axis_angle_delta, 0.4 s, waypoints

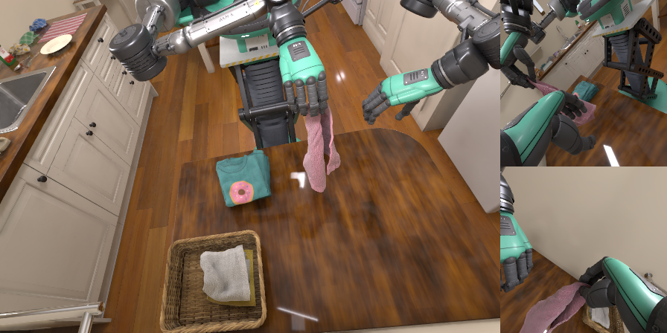R 469 106 1172, 24 10 -96, 97 8 25, 0, tips 15 48 121, 22 56 126, 3 55 125, -13 48 122, -28 51 109. L 441 277 1078, -4 -10 -99, 35 93 -11, 47, tips 15 -16 124, 21 -78 125, 4 -77 126, -13 -78 121, -28 -80 109. Base. Camera 853 16 1556, -56 -13 -82, 7 98 -20

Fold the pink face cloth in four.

right position: 0.0 0.0 0.0; thumb: 0.6 2.6 -1.6; index: -0.3 -2.1 -1.0; middle: 0.2 -1.1 -0.5; ring: 0.0 0.0 0.0; little: 0.0 0.1 0.0
left thumb: 0.0 0.0 0.0; index: 0.0 0.0 0.0; middle: 0.0 0.0 0.0; ring: 0.0 0.1 0.0; little: 0.0 0.1 0.0
